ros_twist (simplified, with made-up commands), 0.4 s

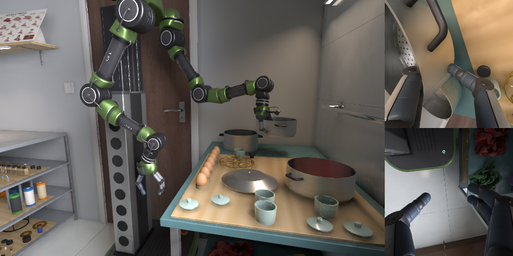R 109 -221 712, 15 0 -99, 99 0 15, 64, tips 0 -41 146, 12 40 146, -12 40 146. L 621 82 952, 24 42 -88, -45 -75 -48, 0, tips 0 5 143, 12 -9 146, -12 -9 146. Base. Camera 506 -1052 1163, -23 96 -18, 97 23 -1

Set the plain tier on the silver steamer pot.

right_twist: {linear: {x: 0.000, y: 0.000, z: 0.000}, angular: {x: 0.00, y: 0.00, z: 0.00}}
right_gripper: {position: 0.064}
right_thumb: {thumb_x: 0.000, thumb_y: 0.000, thumb_z: 0.000}
right_index: {index_x: 0.000, index_y: 0.000, index_z: 0.000}
right_middle: {middle_x: 0.000, middle_y: 0.000, middle_z: 0.000}
left_twist: {linear: {x: -0.034, y: 0.086, z: 0.027}, angular: {x: 0.00, y: -0.01, z: 0.93}}
left_gripper: {position: 0.000}
left_thumb: {thumb_x: 0.000, thumb_y: 0.004, thumb_z: 0.004}
left_index: {index_x: 0.000, index_y: 0.000, index_z: 0.000}
left_middle: {middle_x: 0.000, middle_y: 0.003, middle_z: -0.003}
cmd_vel: {linear: {x: 0.000, y: 0.000}, angular: {z: 0.000}}
